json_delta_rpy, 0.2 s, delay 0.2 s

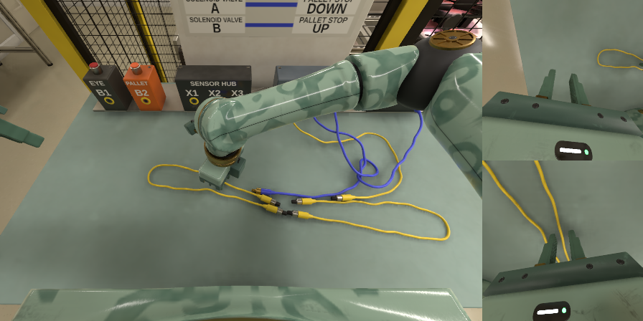R 387 45 13, 4 8 -100, 90 -44 0, 24. L 386 386 178, 24 -7 -97, -27 -96 0, 28. Base. Head 0 57. Camera 158 0 454, 54 0 -84, 0 -100 0

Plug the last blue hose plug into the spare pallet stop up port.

{"right": {"position": {"x": 0.3, "y": 0.2, "z": 0.4}, "rotation": {"roll": -0.1, "pitch": -0.2, "yaw": 0.0}, "grip": 0.00}}
